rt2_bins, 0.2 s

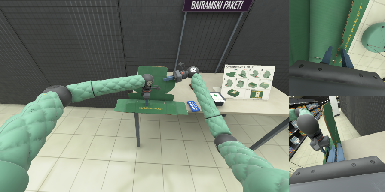R 872 -221 220, 10 95 -29, 99 -12 -6, 3. L 778 -73 63, -1 0 -100, -99 11 1, 30. Base. Camera 149 -8 644, 78 -6 -63, -7 -100 0

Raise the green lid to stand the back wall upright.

0 128 128 128 128 128 128 255 116 129 134 128 128 128 174 128 128 128
